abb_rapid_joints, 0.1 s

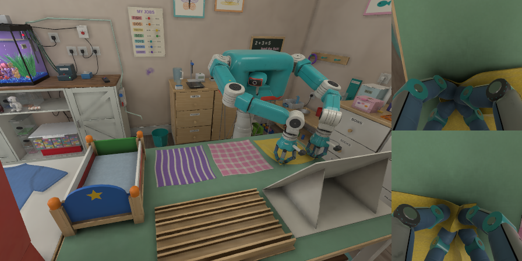R joints 74 23 -71 58 -103 81 4, 555 -109 8, 0 0 -100, -71 -71 0, 15, tips 0 -18 123, 11 0 124, 0 11 124, -9 0 125. L joints 74 15 -67 50 -108 82 2, 561 74 4, 1 0 -100, 70 -71 1, 0, tips 0 4 117, 8 0 118, 0 -9 119, -5 0 117. Torso joints 393. Base. Camera 1100 -691 546, -84 23 -50, 25 97 3
T_ROB_R: MoveAbsJ [73.8,22.8,-71.2,58.4,-103.2,81.1,4.1], vmax, fine, tool0;
T_ROB_R: g_MoveTo 15.2;
T_ROB_R: Set_thumb [0.0,-18.1,123.1];
T_ROB_R: Set_index [10.7,0.0,124.0];
T_ROB_R: Set_middle [0.0,10.5,124.3];
T_ROB_R: Set_ring [-9.3,0.0,124.5];
T_ROB_L: MoveAbsJ [73.8,15.3,-67.0,50.4,-108.1,82.1,2.2], vmax, fine, tool0;
T_ROB_L: g_MoveTo 0.0;
T_ROB_L: Set_thumb [0.0,4.3,116.6];
T_ROB_L: Set_index [8.3,0.0,118.4];
T_ROB_L: Set_middle [0.0,-8.5,118.7];
T_ROB_L: Set_ring [-5.0,0.0,117.3];
Set_torso [393.0];
Set_base [0.0,0.0,0.0];

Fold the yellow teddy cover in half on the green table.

T_ROB_R: MoveAbsJ [73.6,22.7,-71.3,58.0,-103.2,80.9,3.8], vmax, fine, tool0;
T_ROB_R: g_MoveTo 0.2;
T_ROB_R: Set_thumb [0.0,-17.2,122.7];
T_ROB_R: Set_index [3.7,0.0,123.0];
T_ROB_R: Set_middle [0.0,8.5,123.3];
T_ROB_R: Set_ring [-7.3,0.0,123.5];
T_ROB_L: MoveAbsJ [73.7,15.0,-67.1,49.7,-108.1,82.0,1.9], vmax, fine, tool0;
T_ROB_L: Set_thumb [0.0,-18.6,95.6];
T_ROB_L: Set_index [-28.5,0.0,78.7];
T_ROB_L: Set_middle [0.0,27.2,79.0];
T_ROB_L: Set_ring [28.1,0.0,80.2];
